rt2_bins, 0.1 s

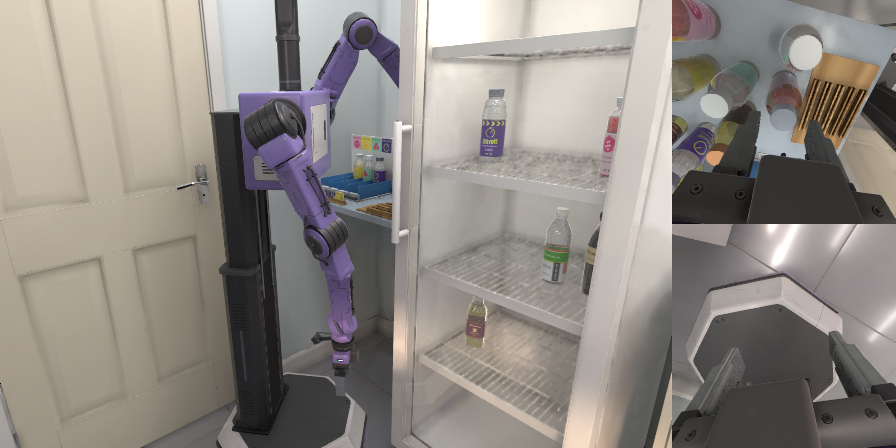R 200 -90 469, 0 0 -100, 0 -100 0, 94. L 410 377 1078, 0 0 -100, -62 -79 0, 50. Base. Camera 395 -1203 1341, -18 94 -30, 98 18 -2

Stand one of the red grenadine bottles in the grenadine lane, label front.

0 128 128 128 128 128 128 0 128 128 125 128 128 128 119 128 128 128
